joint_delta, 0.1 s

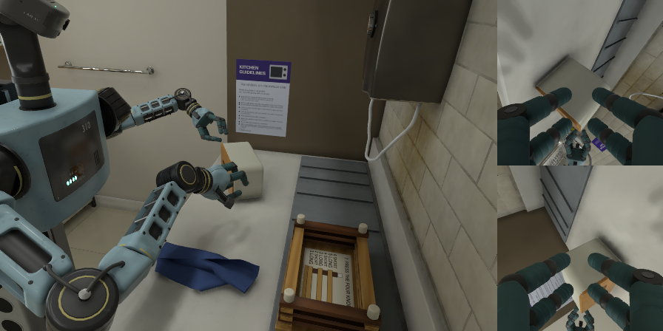R joints 60 23 -75 115 -148 47 57, 454 151 120, 47 77 -44, -49 -18 -85, 17, tips 19 -17 130, 19 16 130, -19 16 130, -19 -15 130. L joints 130 140 -110 104 -60 76 -35, 329 517 112, 75 -47 -45, 60 22 77, 20, tips 19 20 130, 19 -16 129, -19 -16 129, -19 16 129. Torso joints 695. Base. Camera 576 -615 563, -11 89 -45, 99 13 2

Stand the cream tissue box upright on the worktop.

R466434472411434448497492t500505499i500493498m500493498r500508498 L478486446488515438460480t500485494i500522490m500522490r500478490 B500500500
